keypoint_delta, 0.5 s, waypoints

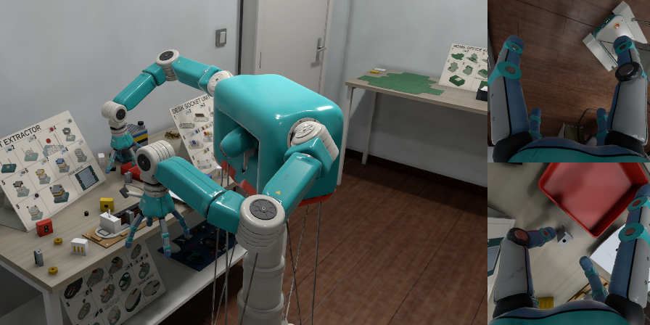R -410 820 1772, 13 98 17, 80 0 -60, 48, tips 0 -30 123, 91 0 113, 0 31 123, -95 0 110. L -181 694 1064, 0 100 0, -44 0 90, 126, tips 0 73 123, 73 0 123, 0 -73 123, -73 0 123. Base. Camera 912, 2 41 91, 100 -4 0

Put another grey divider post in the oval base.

R500546491511501491488501508t500507500i506500495m500491500r499500499 L500500500 B500500500
